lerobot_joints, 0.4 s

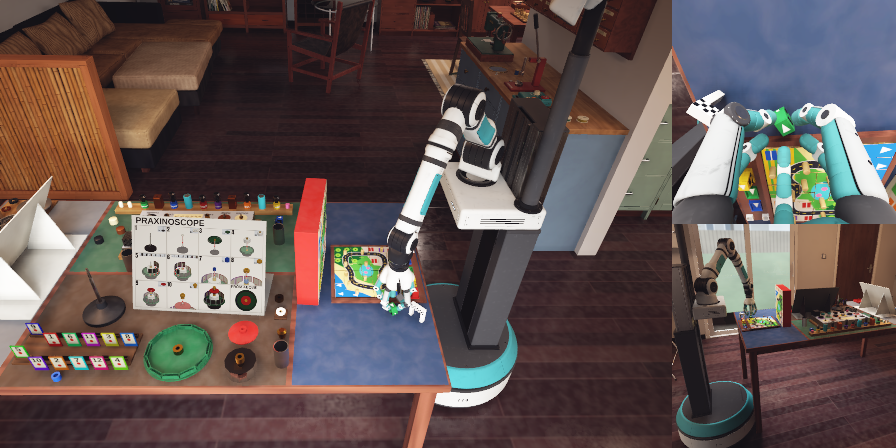R joints -51 41 106 0 33 108, 385 399 828, 0 0 -100, 54 -84 0, 41, tips 0 -28 146, 27 -9 146, 17 23 146, -17 23 146, -27 -9 146. Torso joints 689. Base. Camera 608 1384 1880, -3 -80 -60, -100 2 2
{"j1.pos": -50.8, "j2.pos": 40.6, "j3.pos": 106.4, "j4.pos": -0.4, "j5.pos": 32.8, "j6.pos": 108.3, "grip.pos": 26, "thumb_x.pos": 0.0, "thumb_y.pos": -28.3, "thumb_z.pos": 146.3, "index_x.pos": 26.9, "index_y.pos": -8.7, "index_z.pos": 146.3, "middle_x.pos": 16.9, "middle_y.pos": 23.1, "middle_z.pos": 146.2, "ring_x.pos": -16.9, "ring_y.pos": 23.0, "ring_z.pos": 146.3, "little_x.pos": -26.8, "little_y.pos": -8.7, "little_z.pos": 146.4, "t1.pos": 689.3, "forward.pos": 0.0, "left.pos": 0.0, "turn_left.pos": 0.0}

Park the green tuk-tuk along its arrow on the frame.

{"j1.pos": -50.7, "j2.pos": 44.0, "j3.pos": 105.1, "j4.pos": 0.1, "j5.pos": 31.1, "j6.pos": 107.9, "grip.pos": 21, "thumb_x.pos": 0.0, "thumb_y.pos": -24.8, "thumb_z.pos": 146.3, "index_x.pos": 23.4, "index_y.pos": -7.7, "index_z.pos": 146.3, "middle_x.pos": 14.9, "middle_y.pos": 20.6, "middle_z.pos": 146.2, "ring_x.pos": -14.4, "ring_y.pos": 20.0, "ring_z.pos": 146.3, "little_x.pos": -23.3, "little_y.pos": -7.7, "little_z.pos": 146.4, "t1.pos": 689.3, "forward.pos": 0.0, "left.pos": 0.0, "turn_left.pos": 0.0}
